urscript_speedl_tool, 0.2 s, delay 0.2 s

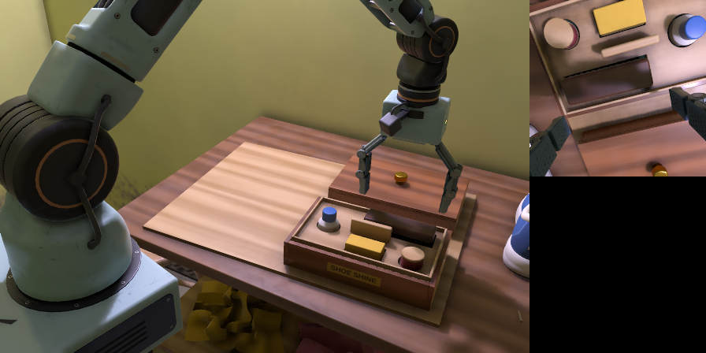R 242 485 760, 1 100 -1, -89 1 45, 126. Base. Camera 592, 0 50 86, 100 0 0

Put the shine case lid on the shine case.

speedl(in_tool([-0.193, 0.044, -0.006, -0.01, 0.04, 0.00]), a=5)
rq_move(107)
set_base([0.000, 0.000, 0.00])
